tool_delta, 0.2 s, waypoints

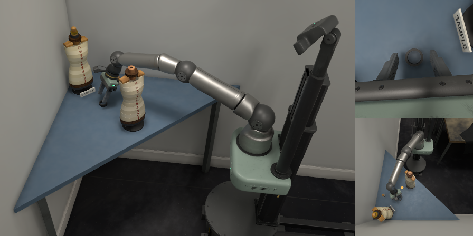R -305 1310 1506, -38 90 -20, -46 0 89, 58. Base. Camera 1364, 4 69 72, 100 -6 0

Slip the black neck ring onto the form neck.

R496500508500500500500 B500500500
